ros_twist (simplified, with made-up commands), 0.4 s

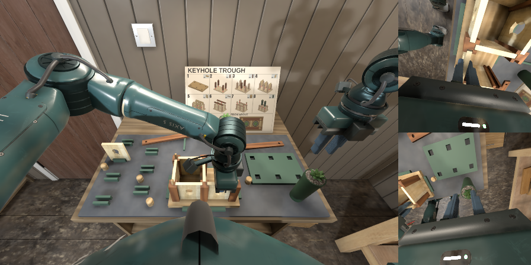R 378 -325 230, -1 0 -100, 0 -100 0, 28. L 330 -61 119, 0 0 -100, 100 0 0, 8. Base. Head 0 45. Camera 111 0 556, 71 0 -71, 0 -100 0

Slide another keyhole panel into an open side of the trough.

right_twist: {linear: {x: 0.000, y: 0.000, z: 0.000}, angular: {x: 0.00, y: 0.00, z: 0.00}}
right_gripper: {position: 0.028}
left_twist: {linear: {x: 0.000, y: 0.000, z: -0.008}, angular: {x: 0.01, y: -0.01, z: -0.01}}
left_gripper: {position: 0.028}
cmd_vel: {linear: {x: 0.000, y: 0.000}, angular: {z: 0.000}}
head: {pan: 0.00, tilt: 0.00}
